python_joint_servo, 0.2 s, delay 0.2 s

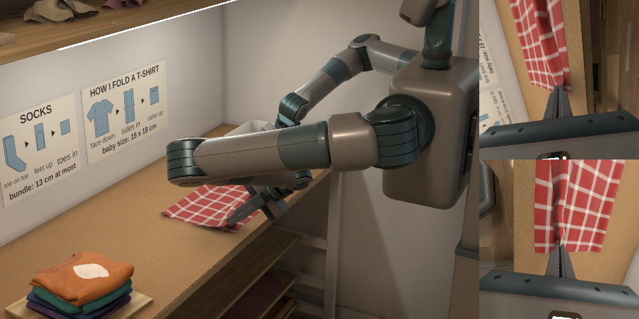R joints 90 45 -111 119 -123 67 -6, 598 -224 40, 36 0 -93, 93 0 36, 3. L joints 80 21 -118 131 -160 97 31, 546 67 34, 73 0 -69, -69 0 -73, 1. Torso joints 697. Base. Camera -311 1519 892, 46 -80 -37, -87 -50 -1
right.servo_j([1.562, 0.790, -1.945, 2.079, -2.155, 1.176, -0.107])
right.gripper.move(0.003)
left.servo_j([1.397, 0.364, -2.068, 2.284, -2.796, 1.685, 0.535])
left.gripper.move(0.001)
torso.move(0.697)
base.move(0.000, 0.000, 0.000)

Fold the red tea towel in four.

right.servo_j([1.593, 0.717, -1.920, 1.846, -1.705, 1.221, -0.410])
right.gripper.move(0.000)
left.servo_j([1.389, 0.363, -2.074, 2.282, -2.806, 1.686, 0.538])
